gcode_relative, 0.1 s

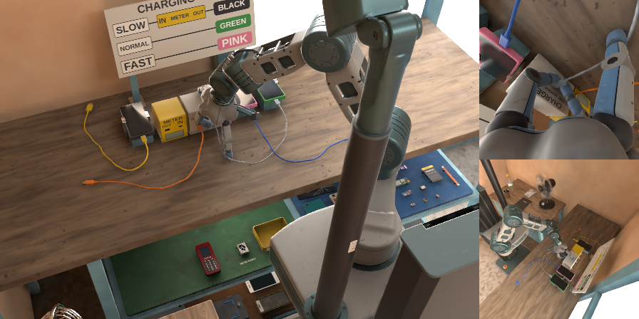R 573 163 53, 42 1 -91, -2 100 0, 9, tips 0 -12 156, 107 0 151, 0 16 157, -100 0 154. Base. Camera -489 534 1123, 62 -26 -74, -38 -92 0

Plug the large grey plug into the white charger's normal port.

G91 G1 X0.0 Y0.0 Z0.0 A0.0 B0.0 C0.0 S0.0
